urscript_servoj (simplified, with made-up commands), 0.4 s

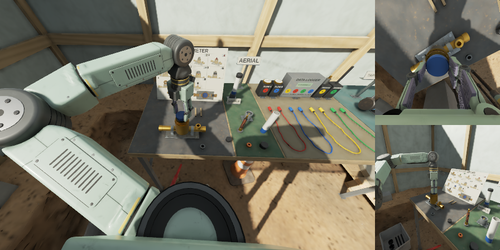R joints -70 111 75 117 65 93 -18, 626 46 141, 0 0 -100, -53 -85 0, 51. Torso joints 618. Camera 233 3 521, 65 3 -76, 4 -100 0
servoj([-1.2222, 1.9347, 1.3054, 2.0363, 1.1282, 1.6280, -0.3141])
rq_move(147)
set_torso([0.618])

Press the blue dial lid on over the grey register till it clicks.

servoj([-1.2199, 1.9270, 1.3192, 2.0423, 1.1416, 1.6183, -0.3157])
rq_move(167)
